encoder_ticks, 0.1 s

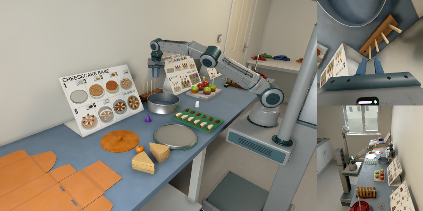R joints -30 58 -38 39 19 79 48, 755 173 164, 21 -18 -96, 64 77 -1, 22. Torso joints 481. Base. Camera -162 1148 544, 61 -68 -42, -73 -68 3
1705,2707,1613,2491,2269,2948,2600,22,481,0,0,2048

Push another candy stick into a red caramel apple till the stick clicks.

1710,2711,1614,2486,2270,2948,2598,22,481,0,0,2048
